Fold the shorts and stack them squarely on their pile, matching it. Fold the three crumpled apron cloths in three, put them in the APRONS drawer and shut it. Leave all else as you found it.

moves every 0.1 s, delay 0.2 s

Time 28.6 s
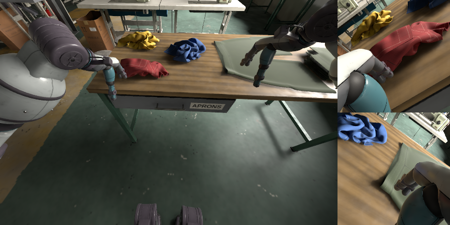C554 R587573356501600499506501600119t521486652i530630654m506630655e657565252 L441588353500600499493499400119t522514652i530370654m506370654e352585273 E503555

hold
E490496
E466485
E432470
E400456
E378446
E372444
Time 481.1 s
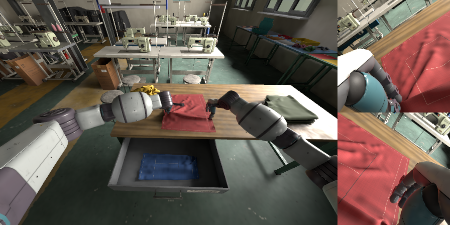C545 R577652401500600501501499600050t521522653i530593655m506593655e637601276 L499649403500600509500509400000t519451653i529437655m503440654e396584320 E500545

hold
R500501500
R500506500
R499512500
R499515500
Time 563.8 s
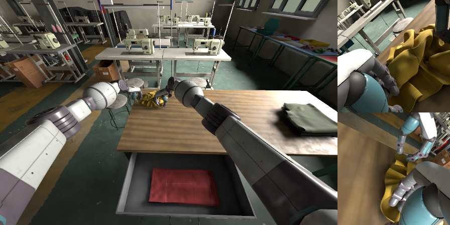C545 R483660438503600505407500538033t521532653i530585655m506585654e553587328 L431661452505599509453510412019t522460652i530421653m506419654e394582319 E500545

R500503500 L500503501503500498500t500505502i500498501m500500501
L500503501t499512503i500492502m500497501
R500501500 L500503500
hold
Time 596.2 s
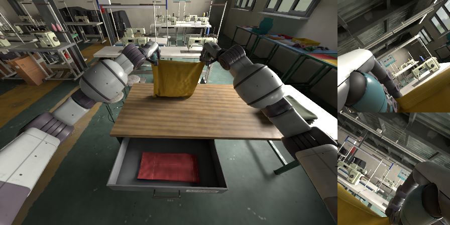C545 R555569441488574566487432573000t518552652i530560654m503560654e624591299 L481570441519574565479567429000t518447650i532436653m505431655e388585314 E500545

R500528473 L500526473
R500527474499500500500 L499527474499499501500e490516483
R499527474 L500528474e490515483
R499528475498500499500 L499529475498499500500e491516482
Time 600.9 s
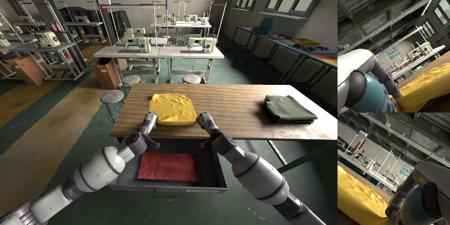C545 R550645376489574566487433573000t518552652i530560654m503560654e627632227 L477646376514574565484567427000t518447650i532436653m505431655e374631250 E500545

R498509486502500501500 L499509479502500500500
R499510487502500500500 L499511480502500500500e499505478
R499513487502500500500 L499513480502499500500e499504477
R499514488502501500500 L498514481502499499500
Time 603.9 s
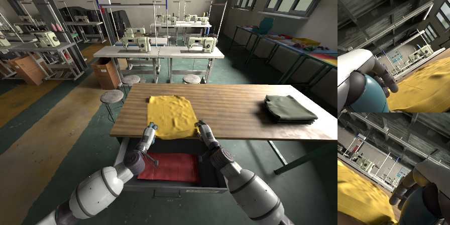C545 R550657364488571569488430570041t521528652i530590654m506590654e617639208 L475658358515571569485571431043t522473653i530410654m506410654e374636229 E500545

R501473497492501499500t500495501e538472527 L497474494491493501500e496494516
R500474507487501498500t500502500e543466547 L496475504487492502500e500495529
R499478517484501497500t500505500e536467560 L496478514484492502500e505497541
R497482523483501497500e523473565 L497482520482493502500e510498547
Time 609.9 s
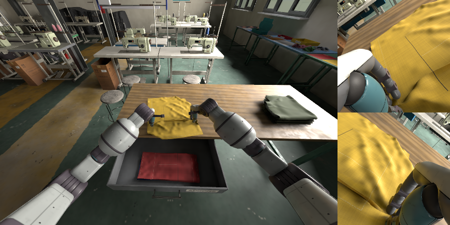C544 R547662397500600501489499599003t521542654i530565655m505566655e617621278 L468664388500600500511500401007t521460653i530430655m506435654e396632278 E500545

Rt500505499m500499500 L500504500500500500500t500495500i500505500
Rt502519494i499488496m501495497 Lt500495500i500505500
R501505500t504533487i498479491m501490494 L500505501t500494500i500506499
Rt505542481i498473487m501487493 L500505501t500493500
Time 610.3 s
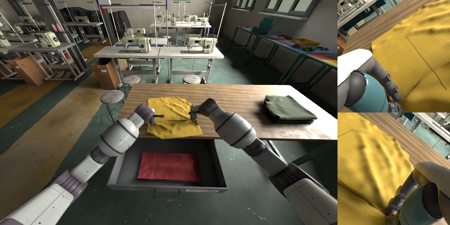C544 R547662397500600500490500599000t521543655i530563655m505563655e617621278 L468664388500600501511501401000t521456653i530434655m506438655e396632278 E500545

Lt501492498i500506498m500502499
L500505501t502477492i499516494m500508497
Lt504464484i498525489m501512494
R501505501 L500504501t505460481i498527487m501512493
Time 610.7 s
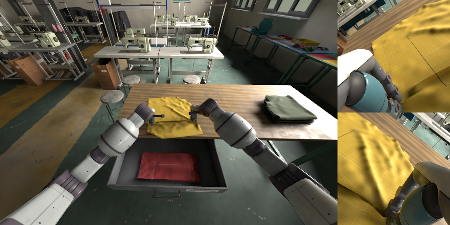C544 R547662397500600501490499599000t520546654i530560654m503560654e617621278 L468663388500600501511500401000t521455654i530436655m506439655e396632278 E500545

hold
hold
hold
hold
hold
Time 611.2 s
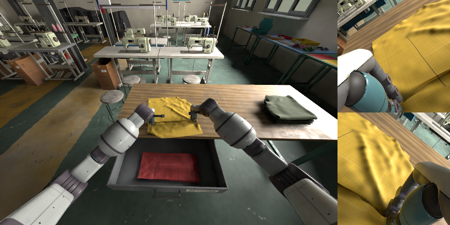C544 R547662397500600501490499599000t520546654i530560654m503560654e617621278 L468663388500600501511501401000t521454654i530438655m504442653e396632278 E500545

hold
hold
hold
L499505501
R501506501
hold
R501505501
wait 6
L499504500
hold
hold
L500505501
hold
hold
R500500500 L499500500
R500494500501500500500 L500494500501501501500
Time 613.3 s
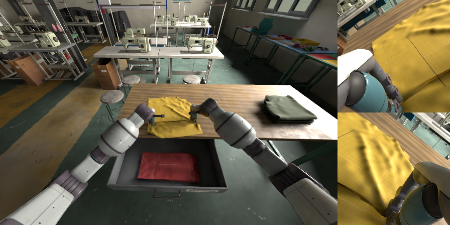C544 R547662397500600501490499599000t520546654i530560654m503560654e617621278 L468663388500600501511501401000t521454654i530438655m504442653e396632278 E500545

R500486500502500500500 L500484501503501501500
R500478499504499500500 L500476500504501501500
R500472498504499500500 L500472499504501500500
R500474498504499501500 L501474499503501500500
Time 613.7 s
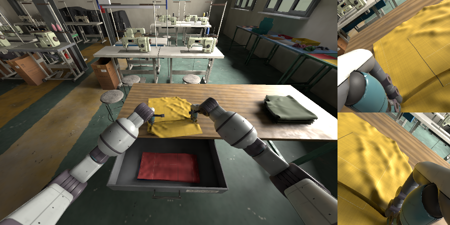C545 R547659396500600502490498599000t519548653i530559654m504560654e618620277 L468660387500600502510502401000t520452653i530439654m504442653e395632277 E500545

R500480499 L501480500503500501500
R500488500502500500500 L500487500
R500495500501500500500 L500494500
hold
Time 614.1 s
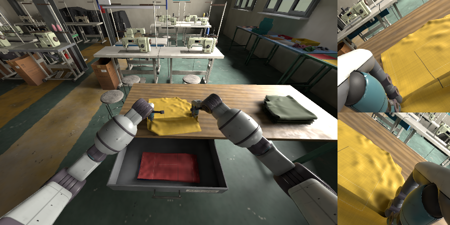C545 R546648396499600507488492599000t519548653i530559654m504560654e620618277 L469649388499600508509508401000t520452653i530439654m504442653e394630279 E500545

hold
hold
hold
hold
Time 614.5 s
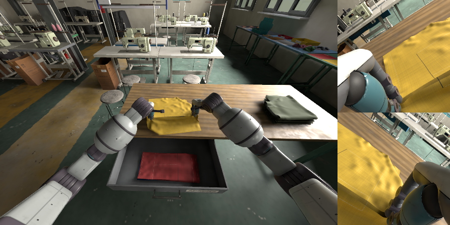C545 R546647396499600508488492599000t519548653i530559654m504560654e620618277 L468648388499600508509508401000t520452653i530439654m504442653e394630280 E500545

R499493499501500500500 L500493499501501500500e495496501
R499484497503500500500 L499485499503502500500e492495501
R498474495505501500500 L498475498505502500500e490494501
R498471492505501501500 L498471496505503500500
R498464491506501501500 L497464495506503500500
R498460490507501501500e510492499 L496461495507503500500
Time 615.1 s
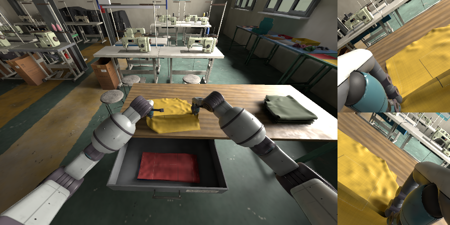C545 R546641395499599512489488599000t519548653i530559654m504560654e622617276 L468642388499599512507512401000t520452653i530439654m504442653e392628280 E500545

R497460489507501501500e509491499 L497461494507504500500
R497460489507500501500 L497460494507504500500
R497460488507501501500 L496459494507503500500
R497461487507501500500 L497461493507503500500
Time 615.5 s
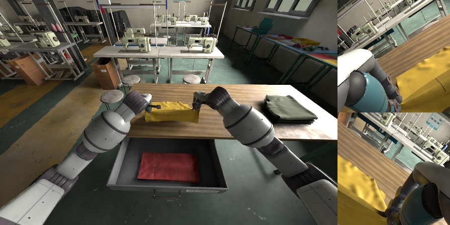C545 R545625391498598522490478597000t519547653i530559654m504560654e625615275 L467626386500598522502522402000t520452653i530439654m504442653e387625281 E500545

R497460487507502500500 L497461493507503500500e488489504
R497460486507502500500 L497461492507503500500
R497461485506502501500 L497461491507503500500
R497461484507502501500 L497461490507503499500
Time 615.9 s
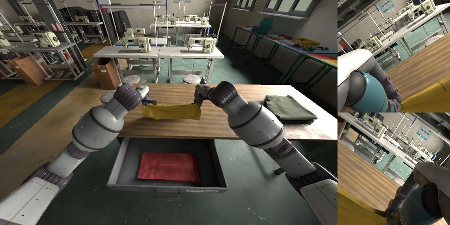C545 R544608387498595532492468594000t519547653i530559654m504560654e627613276 L466609384501595532498532405000t520452653i530439654m504442653e383621282 E500545

R498461484507501500500e504491505 L497462489507503499500
R498462483507502500500e504490507 L497463488506503500500
R498465485506502500500 L497465489506502500500
R498471486505501500500 L497470491505502500500e492490503
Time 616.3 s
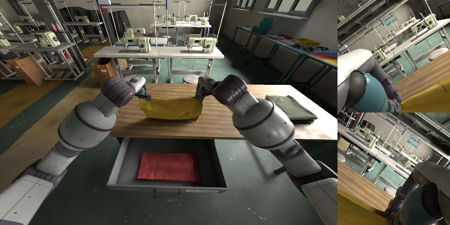C545 R542590380498590543495457590000t519547653i530559654m504560654e629609278 L464591380504590543493543410000t520452653i530439654m504442653e378615284 E500545

R499477489504501500500 L499477493504502500500e493491502
R499483491503501500500 L499483494503501500500e495493502
R499492495 L500492496
hold
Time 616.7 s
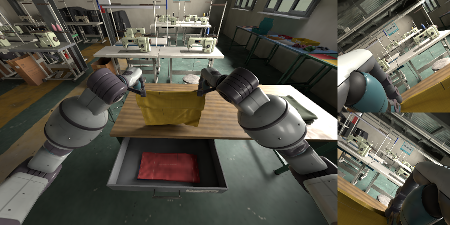C545 R542579375498587549496451587000t519547653i530559654m504560654e629607279 L464580377505587548491549413000t520452653i530440654m504442653e376612285 E500545

L500499501
L500500501
hold
hold
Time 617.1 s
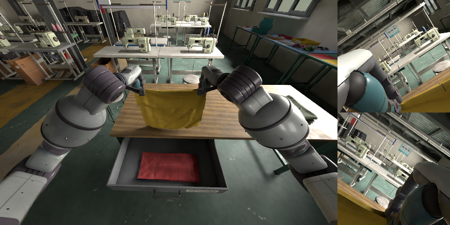C545 R542577374499587549497451587000t519547653i530559654m504560654e629607280 L464578376505587549491550414000t520452653i530440654m504442653e376612285 E500545

hold
hold
hold
hold
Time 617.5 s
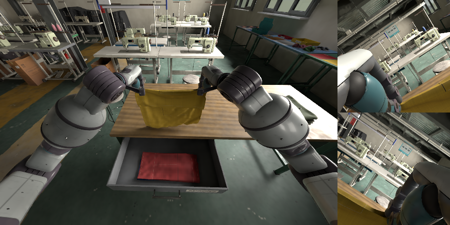C545 R542577374499587549497451587000t519547653i530559654m504560654e629607280 L464578376505587549491550414000t520452653i530440654m504442653e376612285 E500545

hold
hold
hold
hold
